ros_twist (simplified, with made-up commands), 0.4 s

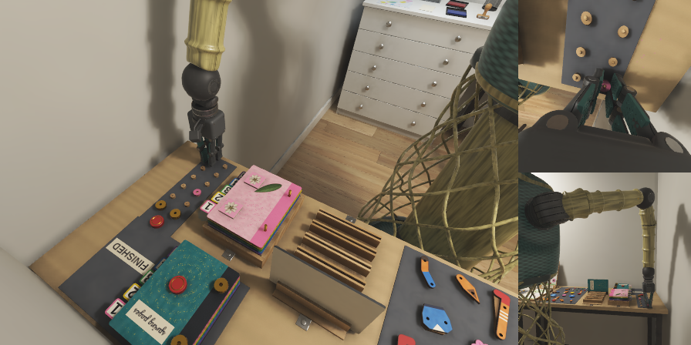R 700 -362 828, 0 0 -100, 56 -83 0, 15. Base. Camera 834 220 1375, -31 -62 -72, -91 42 3

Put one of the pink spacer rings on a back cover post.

twist: {linear: {x: 0.000, y: 0.001, z: 0.019}, angular: {x: 0.00, y: 0.00, z: 0.00}}
gripper: {position: 0.012}
cmd_vel: {linear: {x: 0.000, y: 0.000}, angular: {z: 0.000}}
